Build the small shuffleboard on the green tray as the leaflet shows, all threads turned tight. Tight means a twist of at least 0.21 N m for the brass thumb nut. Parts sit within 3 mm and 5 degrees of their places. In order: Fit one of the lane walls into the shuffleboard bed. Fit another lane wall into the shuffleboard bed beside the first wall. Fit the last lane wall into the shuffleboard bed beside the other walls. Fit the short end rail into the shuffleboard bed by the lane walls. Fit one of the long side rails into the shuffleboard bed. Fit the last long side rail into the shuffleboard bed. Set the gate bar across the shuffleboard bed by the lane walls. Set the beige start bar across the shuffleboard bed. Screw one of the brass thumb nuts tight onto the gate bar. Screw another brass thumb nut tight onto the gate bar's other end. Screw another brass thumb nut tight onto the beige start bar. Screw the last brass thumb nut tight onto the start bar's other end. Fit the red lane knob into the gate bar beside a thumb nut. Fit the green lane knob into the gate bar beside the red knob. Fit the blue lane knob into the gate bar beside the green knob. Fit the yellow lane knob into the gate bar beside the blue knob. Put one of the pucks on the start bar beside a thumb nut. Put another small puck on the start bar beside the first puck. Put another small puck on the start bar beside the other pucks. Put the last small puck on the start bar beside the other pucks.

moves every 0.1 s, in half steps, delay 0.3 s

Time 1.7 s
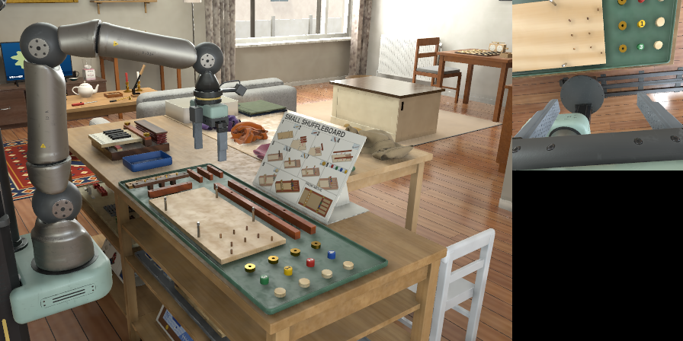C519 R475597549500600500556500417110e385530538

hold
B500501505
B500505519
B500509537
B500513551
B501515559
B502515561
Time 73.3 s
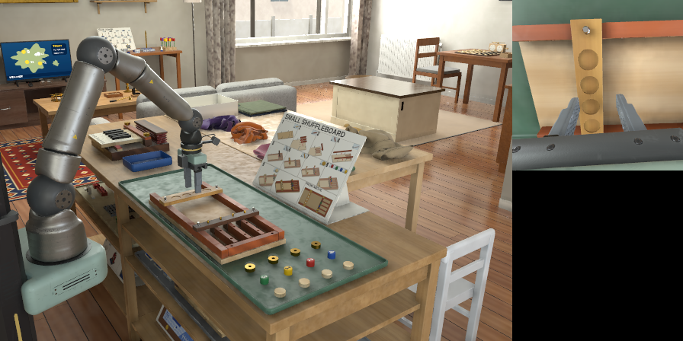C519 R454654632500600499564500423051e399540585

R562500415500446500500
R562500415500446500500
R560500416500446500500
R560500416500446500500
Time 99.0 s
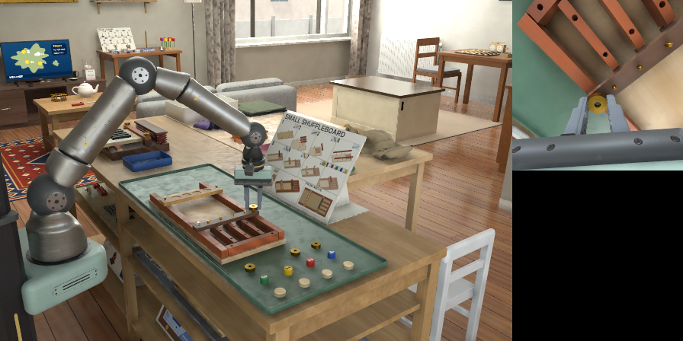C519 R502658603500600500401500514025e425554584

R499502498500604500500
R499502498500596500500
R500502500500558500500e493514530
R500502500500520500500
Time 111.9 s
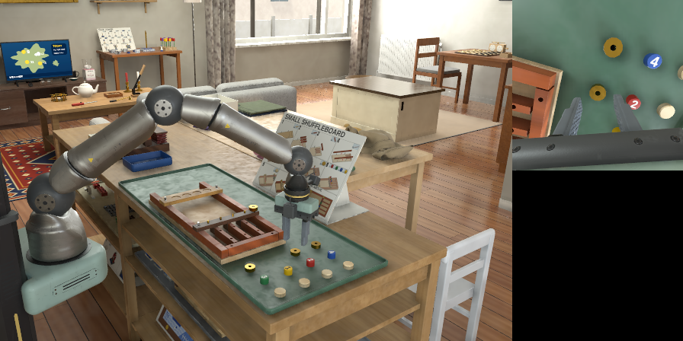C519 R531663557500600500583500445044e448567556

R500518500
hold
hold
R502498499500500500460
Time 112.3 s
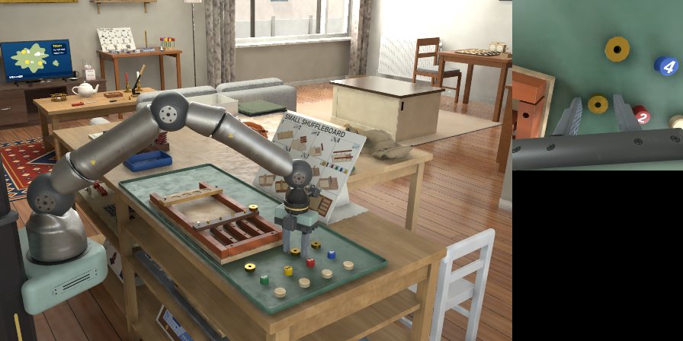C519 R531672558500600500583500445044e450571557

R502500499500500500460
R500500500500500500471
hold
hold
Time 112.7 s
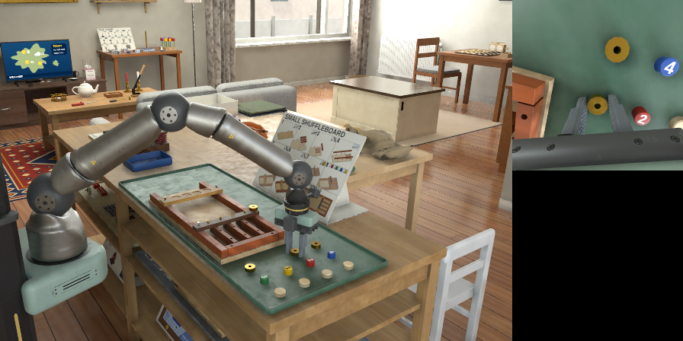C519 R531672558500600500583500445025e451572557

hold
R497466500500498500500
R494432502500492500500
R481410504500478500500
R467406509500462500500
R445416516500438500500e440434497
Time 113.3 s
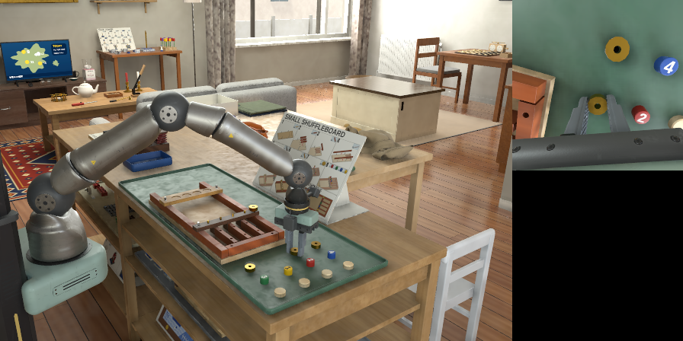C519 R531669558500600500584500445025e450570557

R427436522498416501500
R418462523498404501500
R413482524501400502500
R413494527501398502500
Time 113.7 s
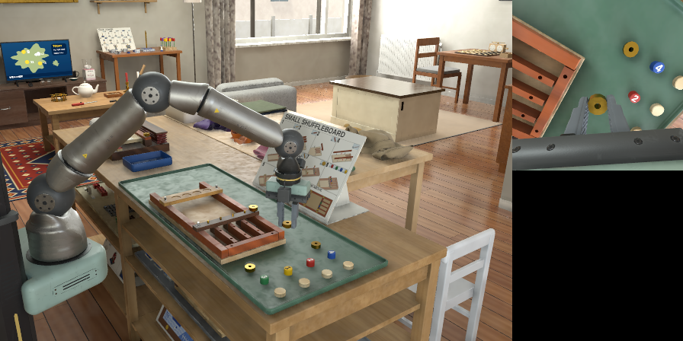C519 R523650560501600500596499473025e439557555

R412498525500398500500
R413498524498398501500
R413500524500398503500
R415500526501400502500
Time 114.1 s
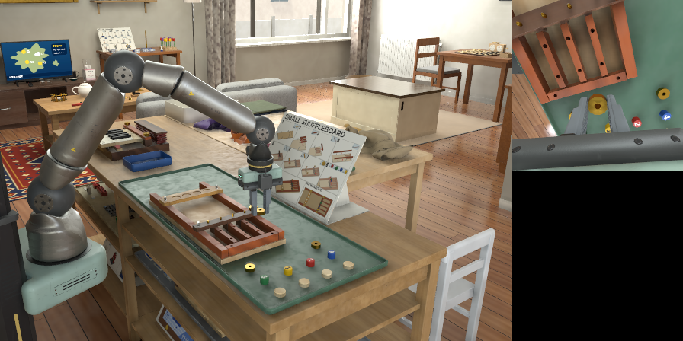C519 R504644565500600500588500548025e424545552

R416500524500404500500
R440500517500432500500
R467500509501460502500
R478502507501472502500
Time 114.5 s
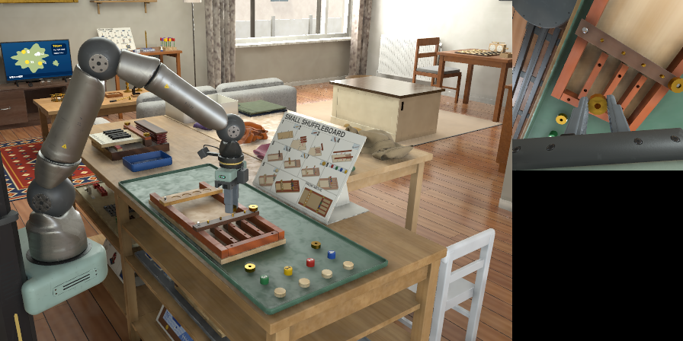C519 R484644570500600500528500596025e410538549

R478500507500474500500
R478500507500474500500e488498491
R478502507500474500500e495500469
R478502504500474503500e500502456
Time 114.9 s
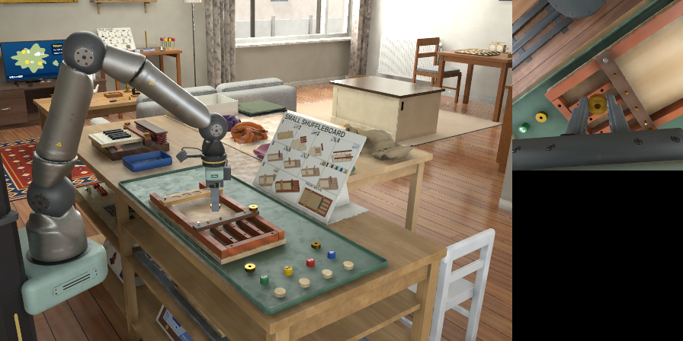C519 R474644573500600500489500599025e403535549

R476502508501472502500e504506445
R470506510500466500500e506510434
R467508509500462500500e509516428
R472506509500466500500e511516437
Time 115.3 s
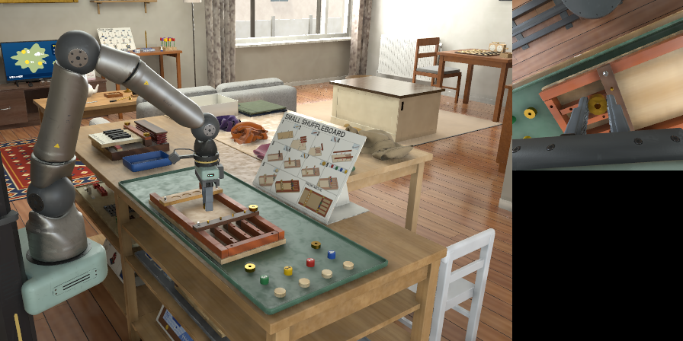C519 R469645574500600500469500595025e402534544

R485502506500482500500e507510465
Re503504490
R501500502501500502500
hold
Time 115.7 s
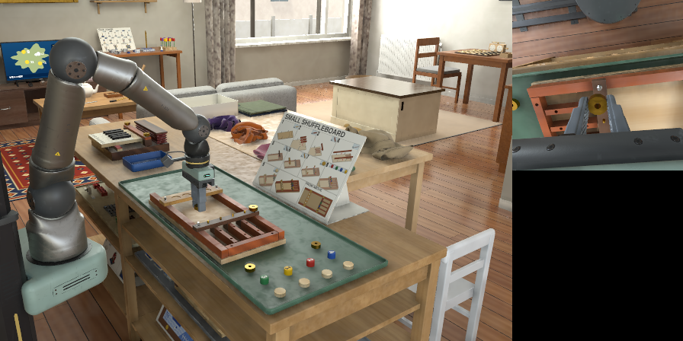C519 R463646576500600499445501583025e403537530

hold
R500524500e519510489
R500546500e539522476
R500548500e541526472
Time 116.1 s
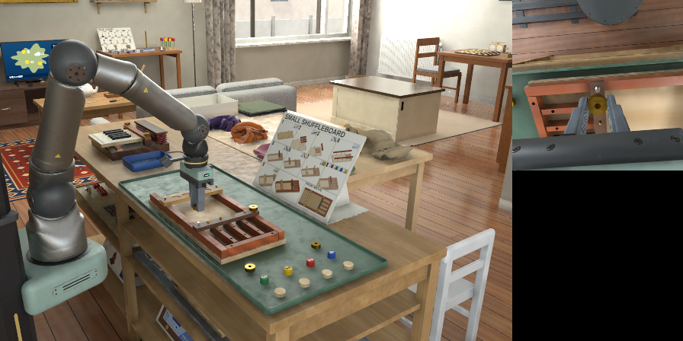C519 R462646576499600500443500582025e404538528

R499538498500498497500e535524474
R500528500e524516485
R500518500e515508497
R500508500e507504500
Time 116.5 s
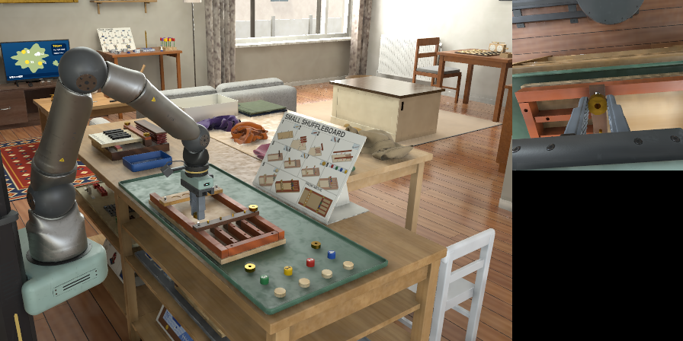C519 R462654576499600500443500582025e411542524

Re503502500
hold
hold
R500506500500546500500
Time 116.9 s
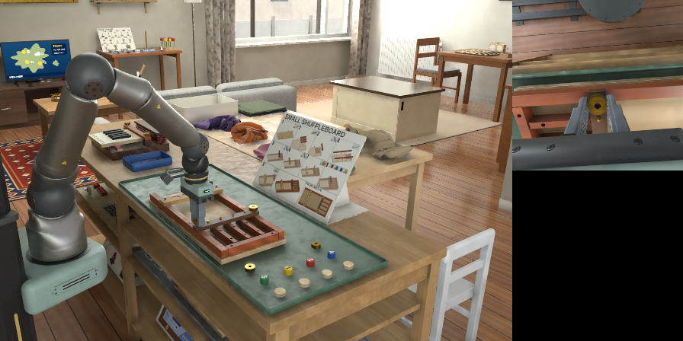C519 R462658576500600500442500582025e414544522

R500506500500590500500
R500506500500604500500
R500504500500606500500
R500504500500606500500
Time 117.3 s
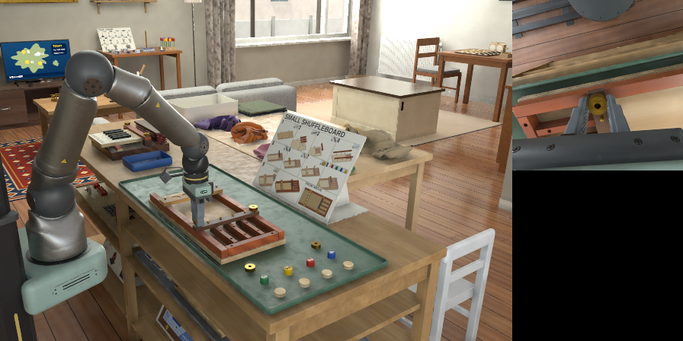C519 R462658576500600500464500593025e414543524

R500504500500606500500
R500504500500606500500
R500504500500606500500
R500504500500604500500
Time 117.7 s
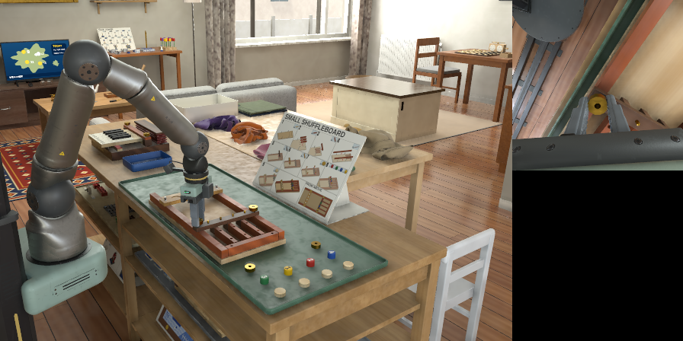C519 R462658576500600500542500591025e409539534

R500504500502606499500e494498519
R500504500502606499500
R500504500500606500500
R500504500500606500500
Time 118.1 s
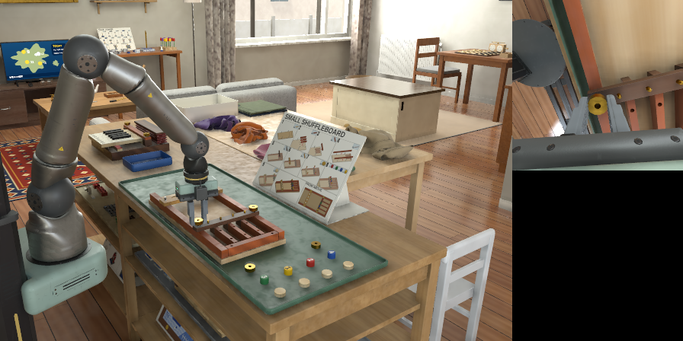C519 R462658576500600500594500533025e407536542

R500504500502606499500
R500504500502606499500
R500504500500606500500
R500504500500606500500
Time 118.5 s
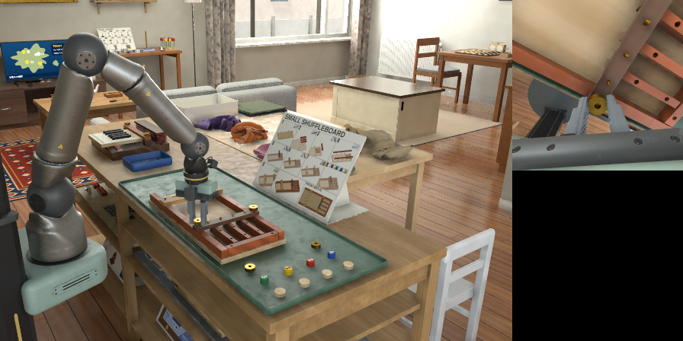C519 R462658576500600500589500454025e405536546

R500504500502606499500
R500504500502606499500
R500504500500606500500
R500504500500606500500e500500507
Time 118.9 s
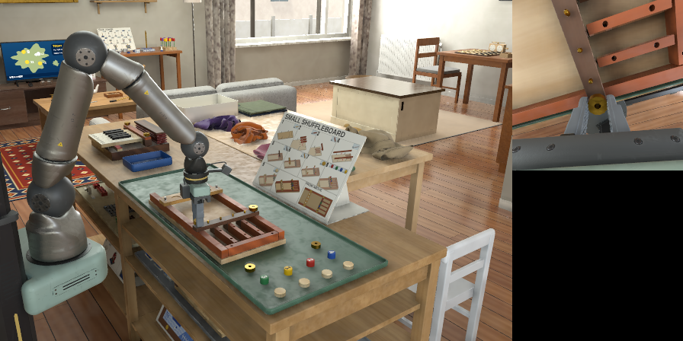C519 R462658576500600500528500404025e404535550

R500504500502606499500
R500504500502606499500
R500504500502604499500
R500504500502606499500
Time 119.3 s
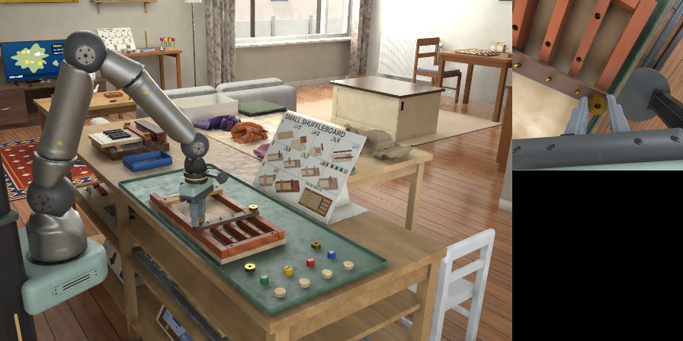C519 R462658576500600500450500414025e403535553

R500502500502606499500
R500502500502606499500
R500502500502606499500
R500502500502606499500
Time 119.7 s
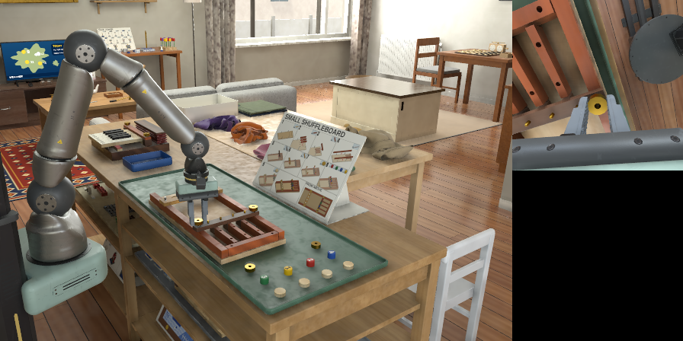C519 R462658576500600500403500476025e402535556

R500502500500606500500e499500506
R500502500500606500500
R500502500502598499500
R500502500500562500500
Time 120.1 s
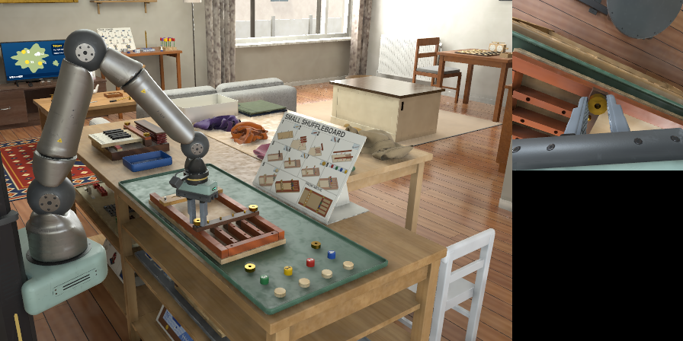C519 R462658576500600500416500554025e401535559

hold
hold
hold
R500502500500500500510
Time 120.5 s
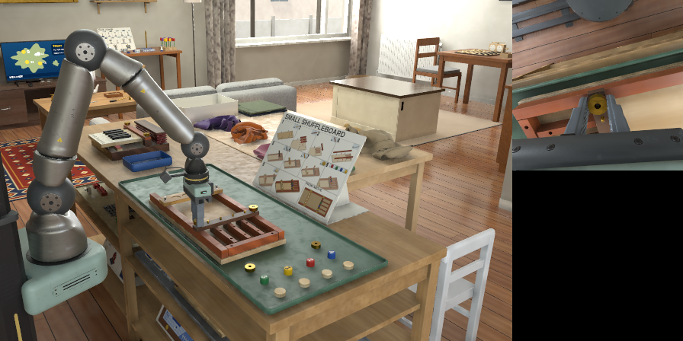C519 R462658576500600500458500591025e401535560

R500502500500500500508
hold
hold
R500500500500478500500
R500498500500436500500
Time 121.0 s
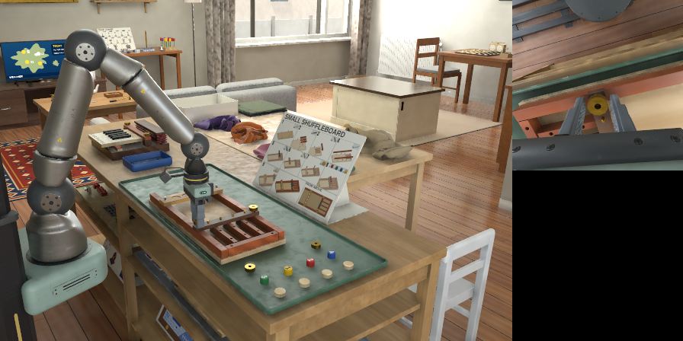C519 R462658576500600500459500591033e401535560

R500498500500408500500
R500498500500398500500
R500498500500398500500
R500498500500400500500
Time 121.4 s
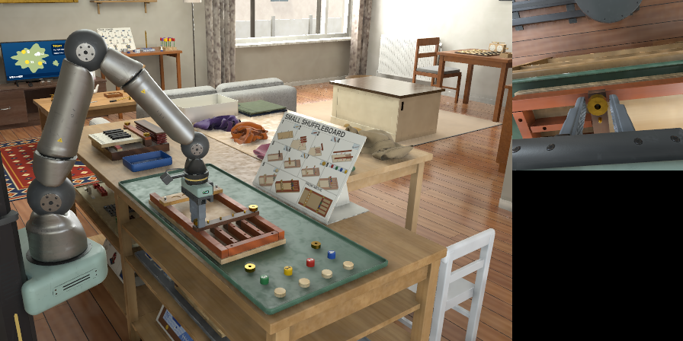C519 R462658576500600500439500579033e401535560

R500498500500400500500
R500498500500398500500e503500483
R500498500500398500500
R500498500500400500500
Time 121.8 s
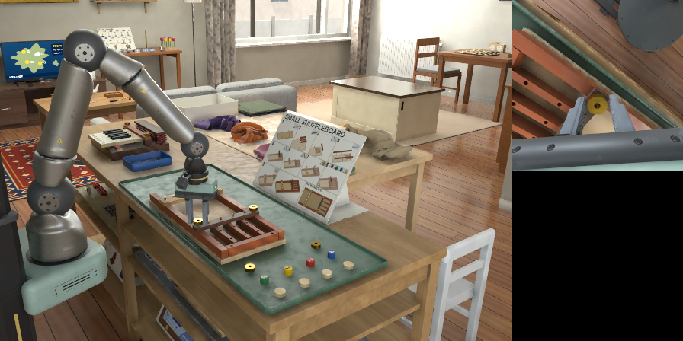C519 R462658576500600500401500513033e401535558

R500498500500400500500
R500498500500400500500
R500498500500400500500
R500498500498398501500
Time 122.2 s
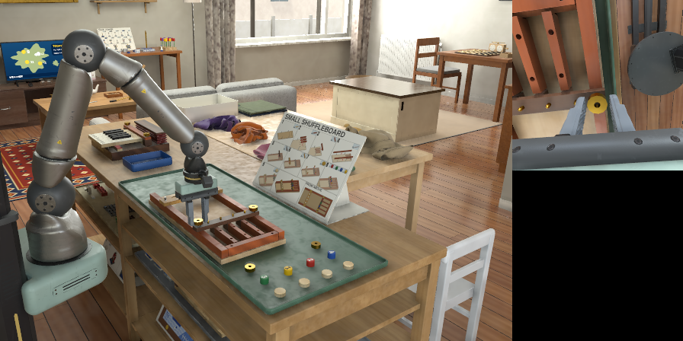C519 R462657576501600500421500439033e401534555

R500500500498398501500
R500500500500398500500e506502481
R500500500500400500500
R499500498500400500500
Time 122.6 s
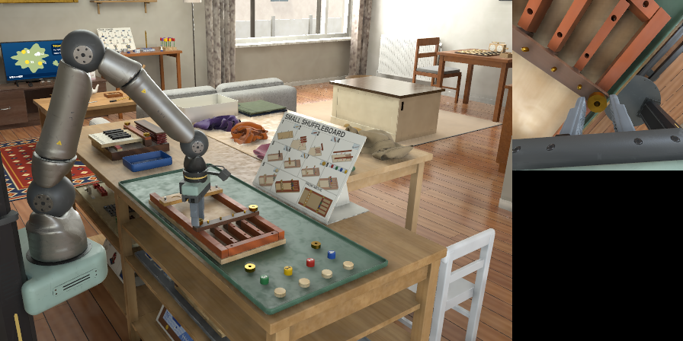C519 R462657576500600500487500401033e402535553

R500500500500398500500
R500500500500398500500
R501500502500400500500
R500500500500400500500
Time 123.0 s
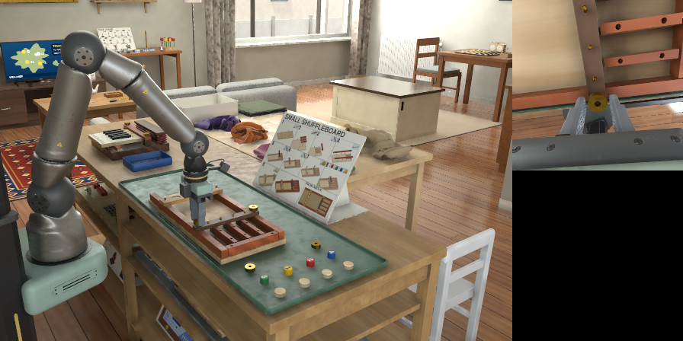C519 R462657576500600500561500421033e403535549

R500500500500400500500e507504480
R500500500499400498500
R500502500499400498500
R500502500500398500500
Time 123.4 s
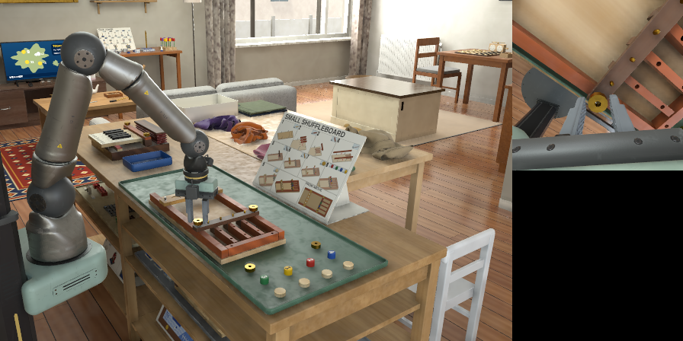C519 R462657576500600500599500487033e404535546

R502502499500398500500e513508471
R500502500500400500500
R499502498500400500500
R500502500500400500500
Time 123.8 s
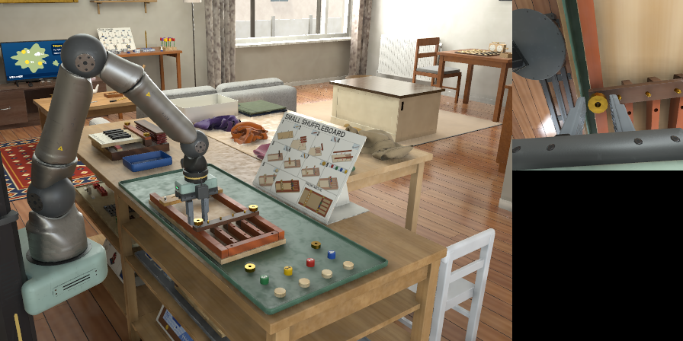C519 R462657576500600500579500561033e406536542

R500502500500400500500
R500502500500398500500e519518459
R500502500500422500500
R500502500500464500500
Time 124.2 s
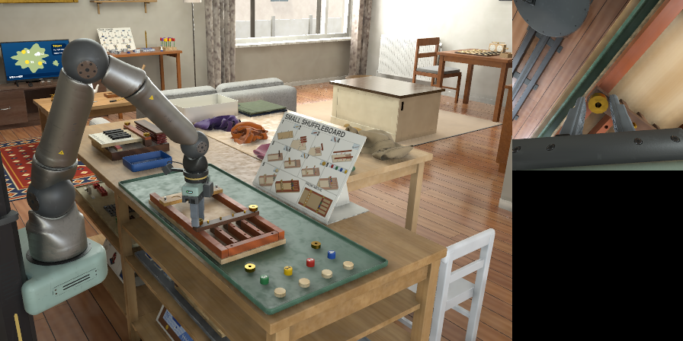C519 R462657576500600500513500599033e408538535

hold
hold
hold
R500500500500502500467
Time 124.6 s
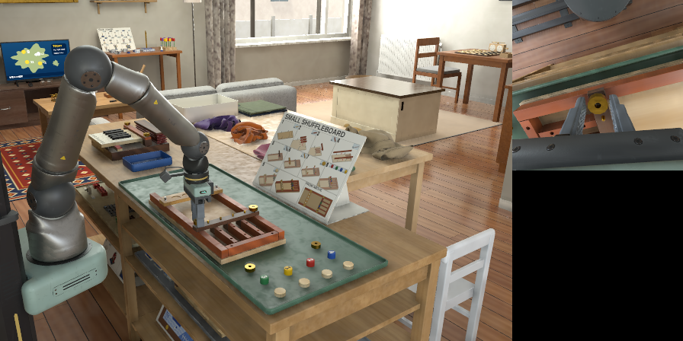C519 R462658576500600500459500591033e412541528

hold
hold
hold
R500500500500524500500
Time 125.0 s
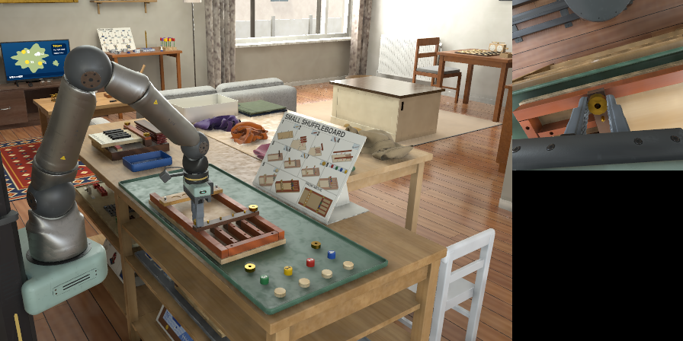C519 R462658576500600500459500591025e411541528

R500500500500566500500
R500500500500594500500
R500500500500604500500
R500500500500604500500
R500500500500604500500
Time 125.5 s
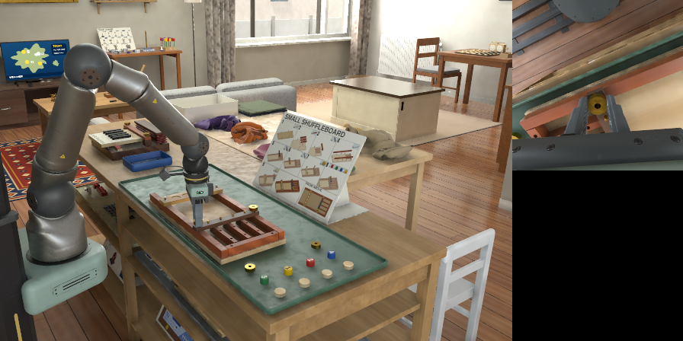C519 R462658576500600500482500598025e410540531

R500500500500604500500
R500500500500604500500
R499500498500604500500
R499500498500604500500e493496515
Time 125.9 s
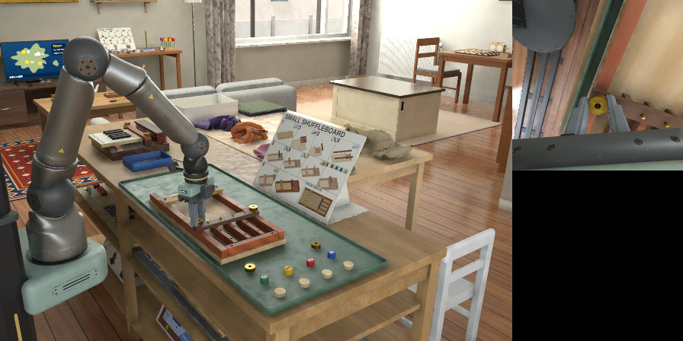C519 R462658576500600500559500581025e407537540

R499500498500604500500
R499500498500604500500
R499500498500604500500
R499500498500604500500
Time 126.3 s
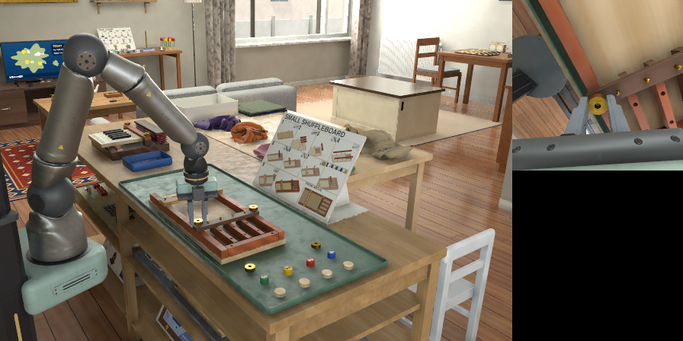C519 R462658576500600500599500513025e405536545

R499500498500604500500
R499500498500604500500
R499500498500604500500
R499500498500604500500
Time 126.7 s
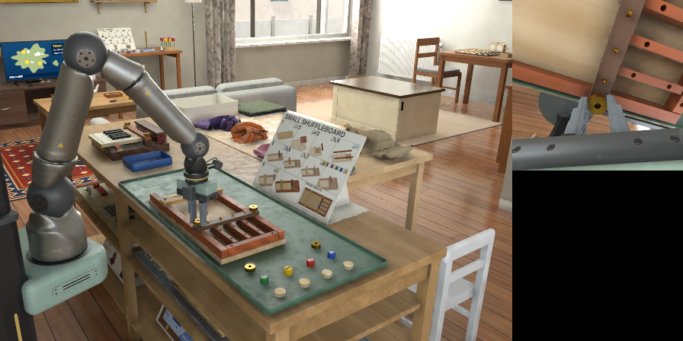C519 R462658576500600500578500437025e404535549

R497500500500604500500
R497500500500604500500e496500505
R497500500500602500500
R497500500500604500500
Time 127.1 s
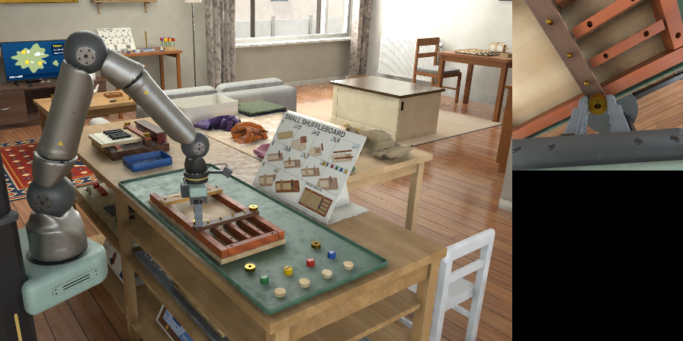C519 R462658576500600500509500400025e403535553

R497500500500604500500
R498500501500602500500
R498500501500602500500
R498500501502604499500
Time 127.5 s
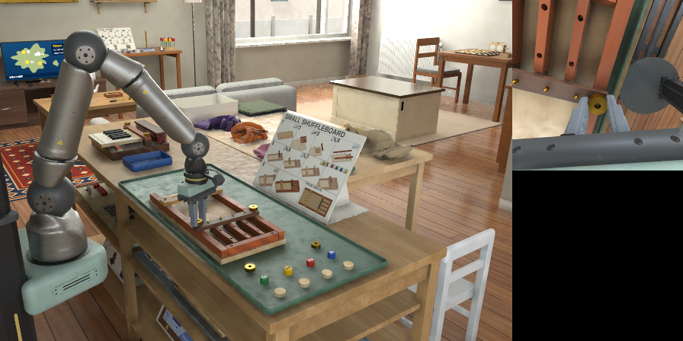C519 R462658576500600500434500425025e402535555

R498500501500604500500
R498500501500604500500
R500500500500604500500
R500500500500604500500
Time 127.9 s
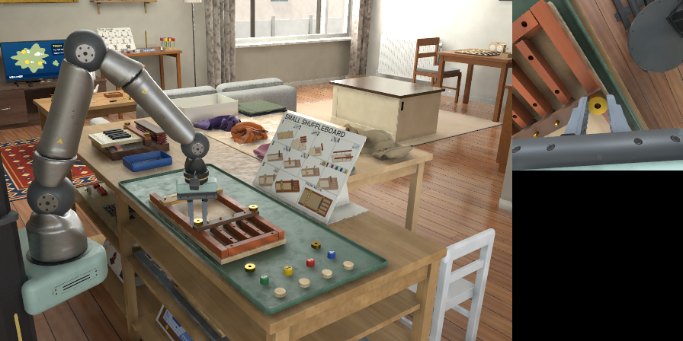C519 R462658576500600500400500496025e402535557

R500500500499586498500e500500503
R500500500500556500500
R500500500500536500500
R500500500500528500500
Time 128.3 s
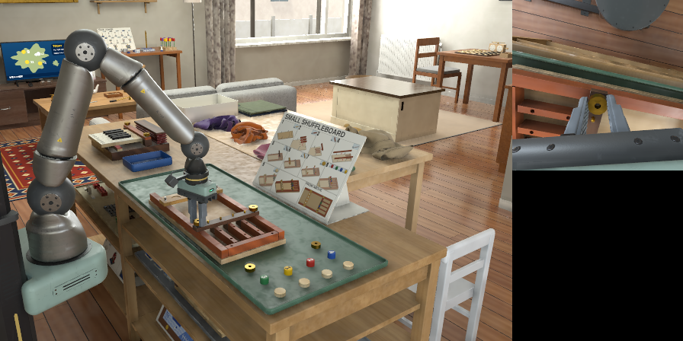C519 R462658576500600500428500569025e401535560

R500500500500528500500
R500502500500528500500e496500518
R500502500500528500500e490502537
R500500500500524500500e489504543
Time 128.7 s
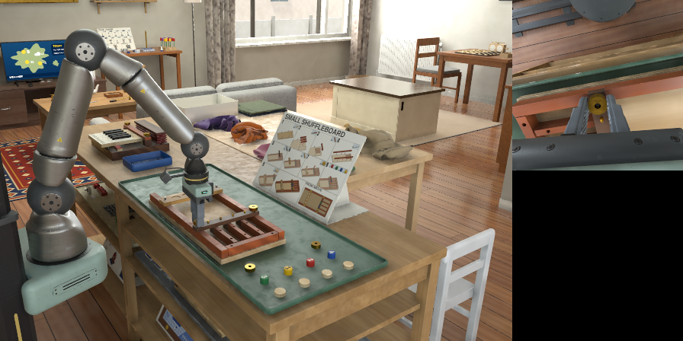C519 R462658576500600500455500589025e401535560

R500500500500512500500
hold
hold
R500500500500500500510
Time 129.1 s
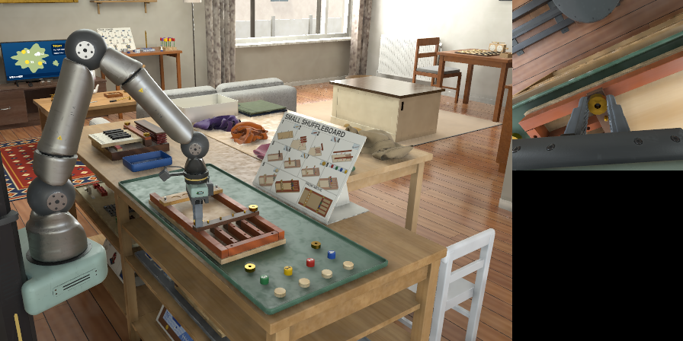C519 R462658576500600500475500597025e399535567

R500500500500500500508
hold
hold
R500500500500488500500
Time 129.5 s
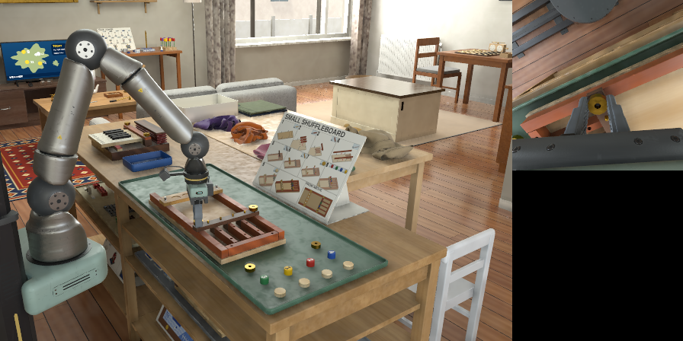C519 R462658576500600500476500597035e399535567

R500500500500448500500
R500498500500412500500
R500498500500402500500
R500498500500400500500
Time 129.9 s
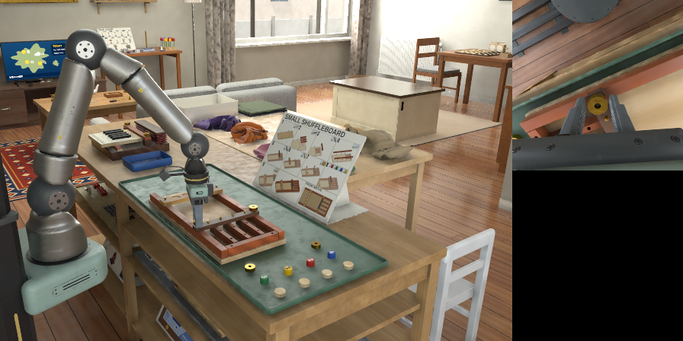C519 R462658576500600500473500596033e399535567

R502498499500398500500
R500498500500400500500
R500498500500400500500
R500498500500398500500
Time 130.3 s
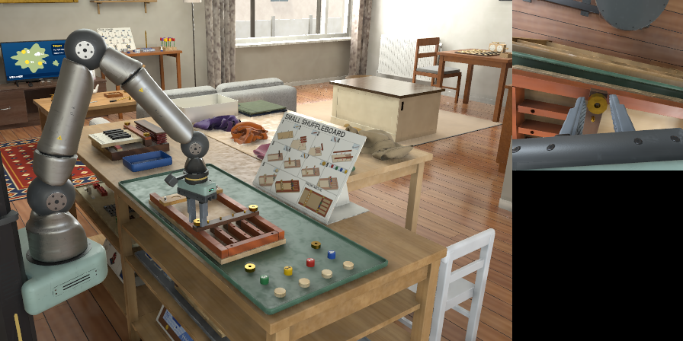C519 R462658576500600500416500554033e399535565

R500498500500398500500
R500498500500400500500
R500498500500400500500
R500498500500398500500
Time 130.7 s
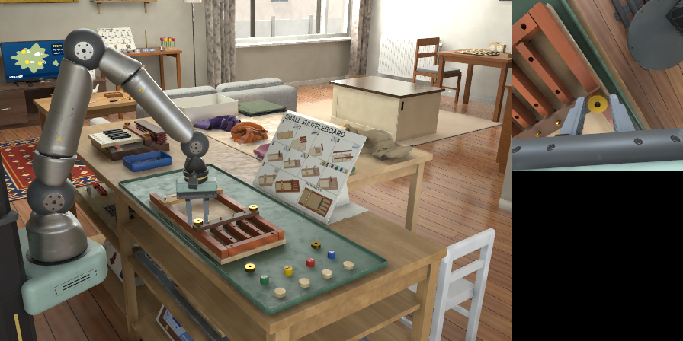C519 R462657576500600500402500478033e400534562

R500500500500400500500
R500500500500400500500
R500500500500398500500
R500500500500398500500
